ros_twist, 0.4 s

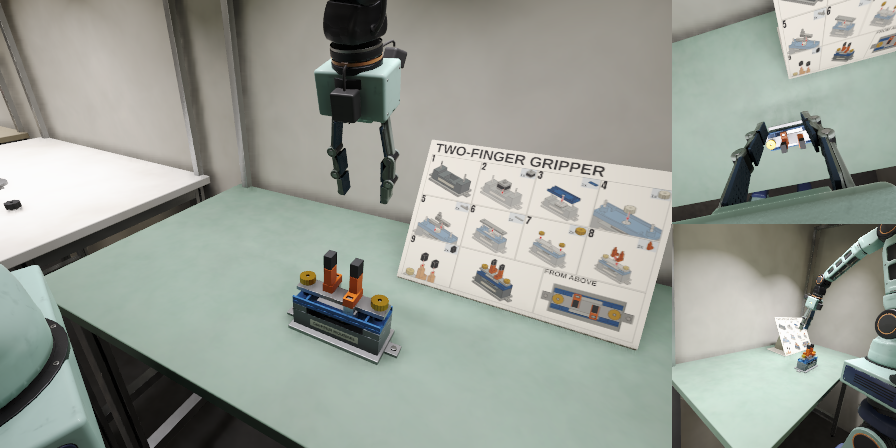R 510 8 253, 24 9 -97, 35 -94 0, 60. Base. Camera 123 -346 460, 60 65 -47, 74 -67 1

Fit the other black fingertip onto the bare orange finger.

finished: true
